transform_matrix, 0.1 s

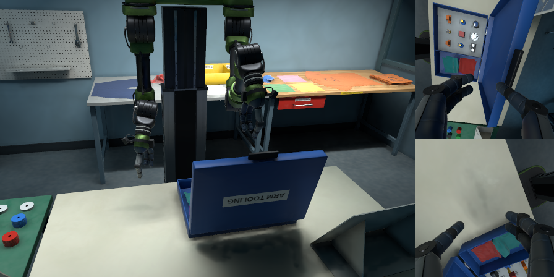R 451 -251 195, 0 0 -100, -92 40 0, 72, tips 0 -45 145, 12 44 146, -12 44 147. L 681 97 446, 3 0 -100, 100 9 3, 39, tips 0 29 146, 12 -28 147, -12 -28 147. Base. Camera 1543 -258 864, -87 21 -44, 22 97 3
right matrix: -0.395 -0.919 0.002 0.451 -0.919 0.395 0.005 -0.251 -0.005 0.000 -1.000 0.195; gripper: 0.072; thumb: 0.000 -0.045 0.145; index: 0.012 0.044 0.146; middle: -0.012 0.044 0.147
left matrix: -0.093 0.995 0.028 0.681 0.996 0.094 0.000 0.097 -0.003 0.028 -1.000 0.446; gripper: 0.039; thumb: 0.000 0.029 0.146; index: 0.012 -0.028 0.147; middle: -0.012 -0.028 0.147
base: 0.000 0.000 0.000

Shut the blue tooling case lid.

right matrix: -0.451 -0.893 -0.004 0.443 -0.893 0.451 -0.002 -0.275 0.004 0.003 -1.000 0.199
left matrix: -0.092 0.996 0.019 0.715 0.996 0.092 -0.002 0.101 -0.004 0.018 -1.000 0.446; gripper: 0.040; index: 0.012 -0.027 0.146; middle: -0.012 -0.027 0.146
